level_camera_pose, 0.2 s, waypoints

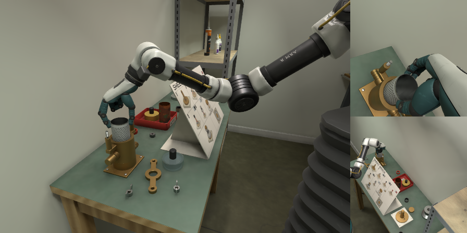R -174 268 546, 0 100 0, -99 1 -16, 48, tips 15 14 124, 24 78 125, 6 77 125, -10 42 56, -22 42 51. Base. Camera 434, 0 41 91, 100 -1 0
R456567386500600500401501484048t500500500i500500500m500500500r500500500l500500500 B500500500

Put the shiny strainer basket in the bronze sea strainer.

R457574386500600500401500484033t501518497i499491499m500491498r500500501l501499501
